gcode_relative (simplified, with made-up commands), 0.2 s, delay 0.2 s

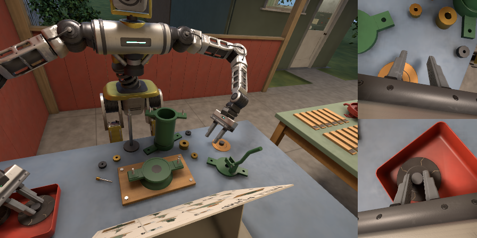R 465 -374 25, 25 52 -82, 90 -43 0, 23. L 365 281 46, 14 -56 -82, -97 -24 0, 40. Base. Camera 846 -137 570, -73 36 -58, 37 92 11

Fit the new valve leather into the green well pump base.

T1 G91 G1 X0.0 Y0.0 Z0.0 A0.0 B0.0 C0.0 S0.0
T2 G91 G1 X1.2 Y15.6 Z3.0
